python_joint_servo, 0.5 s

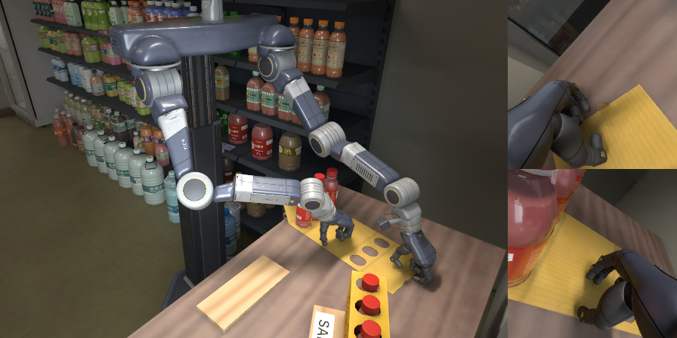R joints 1 43 -66 61 60 -52 -37, 457 126 17, 0 0 -100, 17 99 0, 43, tips 15 18 124, 24 76 126, 6 76 125, -10 40 66, -21 39 59. L joints 5 51 -24 30 15 -53 8, 673 183 5, -18 0 -98, -98 -1 18, 21, tips 16 -21 107, 17 -72 107, 6 -43 74, -10 -40 66, -22 -39 60. Torso joints 628. Base. Camera 971 -605 735, -68 55 -48, 63 78 1
right.servo_j([0.025, 0.744, -1.151, 1.068, 1.041, -0.903, -0.641])
right.gripper.move(0.043)
right.move_thumb(0.015, 0.018, 0.124)
right.move_index(0.024, 0.076, 0.126)
right.move_middle(0.006, 0.076, 0.125)
right.move_ring(-0.010, 0.040, 0.066)
right.move_little(-0.021, 0.039, 0.059)
left.servo_j([0.091, 0.895, -0.414, 0.522, 0.261, -0.920, 0.148])
left.gripper.move(0.021)
left.move_thumb(0.016, -0.021, 0.107)
left.move_index(0.017, -0.072, 0.107)
left.move_middle(0.006, -0.043, 0.074)
left.move_ring(-0.010, -0.040, 0.066)
left.move_little(-0.022, -0.039, 0.060)
torso.move(0.628)
base.move(0.000, 0.000, 0.000)

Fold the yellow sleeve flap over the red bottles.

right.servo_j([0.025, 0.732, -1.153, 1.054, 1.045, -0.892, -0.658])
right.gripper.move(0.045)
right.move_thumb(0.016, 0.016, 0.125)
right.move_middle(0.006, 0.077, 0.126)
left.servo_j([0.097, 0.862, -0.421, 0.561, 0.243, -0.916, 0.164])
left.gripper.move(0.022)
left.move_index(0.016, -0.072, 0.108)
left.move_ring(-0.010, -0.041, 0.066)
left.move_little(-0.021, -0.039, 0.060)
